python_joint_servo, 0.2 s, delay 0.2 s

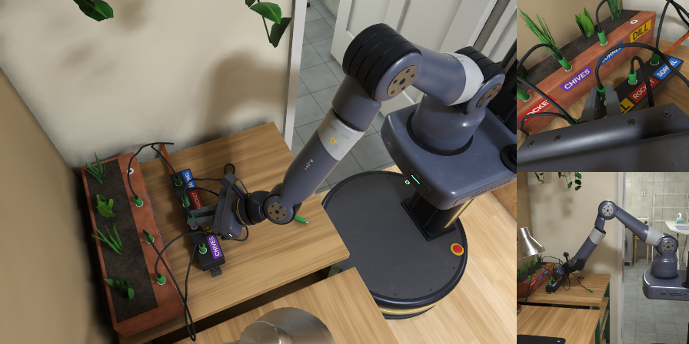R joints -9 63 81 -120 38 -33, 711 -18 78, 78 -42 -46, -49 -87 -3, 12. Torso joints 508. Base. Camera 740 435 906, -21 -52 -83, -92 39 0
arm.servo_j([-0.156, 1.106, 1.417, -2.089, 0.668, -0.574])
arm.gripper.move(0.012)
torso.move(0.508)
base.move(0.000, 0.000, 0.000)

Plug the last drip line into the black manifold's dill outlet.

arm.servo_j([-0.158, 1.126, 1.427, -2.171, 0.714, -0.520])
arm.gripper.move(0.000)
